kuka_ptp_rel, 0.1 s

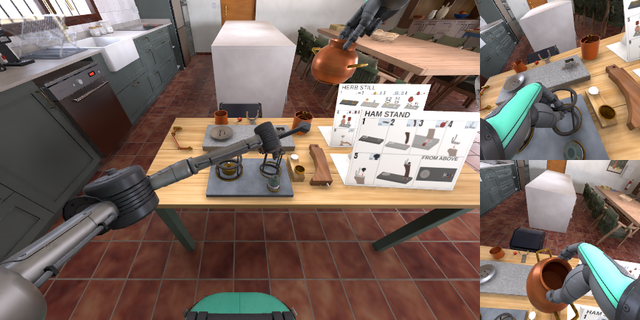R joints 107 28 -48 32 64 -79 23, 726 -312 1197, 10 40 -91, 96 -27 -1, 68, tips 15 4 125, 23 87 125, 6 87 125, -10 43 56, -22 42 51. L joints 69 5 -73 77 27 -70 86, 580 -135 863, 5 -34 -94, -99 -14 0, 0, tips 12 -47 123, 21 -50 125, 6 -45 63, -10 -43 56, -22 -41 51. Torso joints 238. Base. Head 0 38. Camera 144 0 1291, 70 0 -71, 0 -100 0

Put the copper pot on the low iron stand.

R: PTP_REL {A1 0.02, A2 -0.03, A3 0.00, A4 -0.09, A5 0.00, A6 0.02, A7 -0.05}
R: GRIP(53.7)
L: PTP_REL {A1 -0.43, A2 0.26, A3 -0.19, A4 0.79, A5 -0.44, A6 -0.26, A7 0.48}
L: GRIP(0.4)
